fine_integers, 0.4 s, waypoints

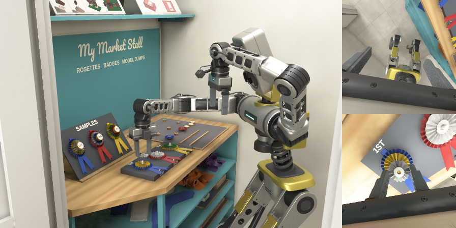R 566 -88 945, 0 0 -100, -95 -31 0, 43. L 313 135 1192, 0 0 -100, 0 -100 0, 110. Base. Camera 789 1346 1533, -23 -93 -27, -97 24 0
56551,-8806,94517,25391,-18421,16,4316,31348,13537,119156,31406,12,7,11000,0,0,0

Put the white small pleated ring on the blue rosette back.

57081,-8318,93717,25415,-18428,128,4125,31382,13487,119160,31401,12,0,11000,-62,0,-2
